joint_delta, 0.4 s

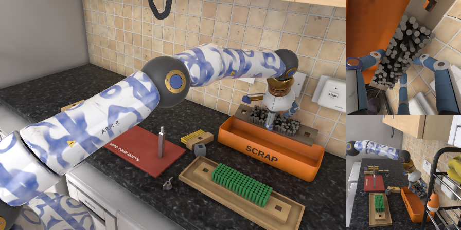R joints 13 65 -26 35 41 54 -34, 799 -232 128, 55 -2 -84, 84 0 55, 54, tips 0 -48 147, 22 15 145, -26 15 145. Torso joints 572. Base. Camera 25 -342 526, 71 48 -51, 59 -81 6

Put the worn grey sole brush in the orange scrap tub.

R502522508510497487487485t500521496i499485497m497490498 B500500500
